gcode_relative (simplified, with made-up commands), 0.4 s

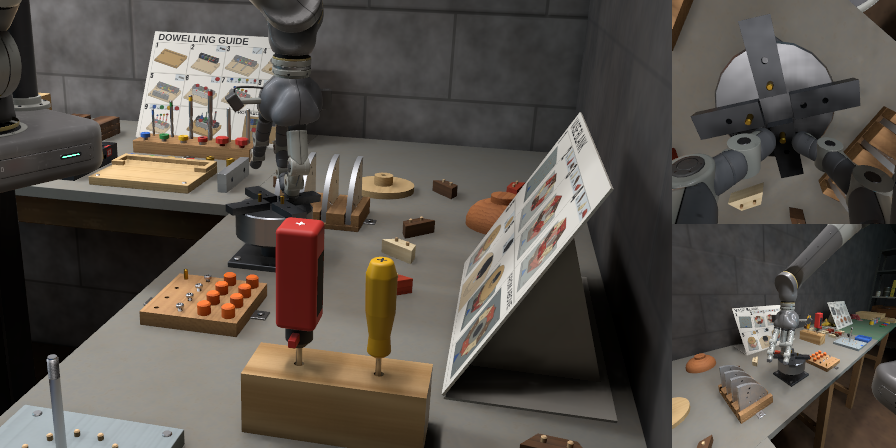R 450 299 126, -4 3 -100, -82 57 5, 14, tips 0 -20 175, 30 112 167, 0 18 178, -30 115 165. Camera 1241 -630 478, -57 76 -33, 80 61 3

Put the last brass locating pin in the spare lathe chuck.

G91 G1 X-0.6 Y-8.6 Z17.2 A0.0 B0.0 C0.0 S15.0
M100 (index) 0.0 8.3 -6.4
M100 (ring) 0.0 3.6 -2.5
